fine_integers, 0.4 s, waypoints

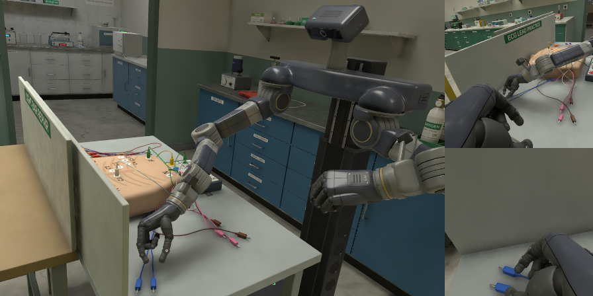R 695 86 55, 28 65 -71, 92 -39 0, 11, tips 15 28 124, 15 65 125, 7 44 74, -10 40 66, -21 39 59. L 416 324 259, -18 -50 -85, -75 63 -21, 11, tips 15 -28 125, 15 -65 126, 7 -43 74, -10 -41 66, -21 -39 60. Base. Camera 1004 720 590, -57 -75 -33, -81 57 10
69497,8598,5451,-21438,-14156,-8905,1143,1499,2816,12405,1505,6545,12507,661,4373,7379,-988,3998,6582,-2104,3896,5937,41606,32444,25855,10718,-24806,5608,1084,1484,-2844,12460,1500,-6522,12557,657,-4333,7393,-986,-4074,6617,-2107,-3919,5954,0,0,0

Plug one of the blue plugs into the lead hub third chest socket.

70465,11106,1258,-21422,-14067,-8879,1182,1473,2766,12399,1496,6518,12504,655,4373,7389,-994,3991,6583,-2075,3899,5937,41592,32437,25875,10715,-24805,5616,1121,1507,-2897,12459,1479,-6494,12566,651,-4334,7404,-988,-4076,6572,-2167,-3891,5964,-7,-28,0
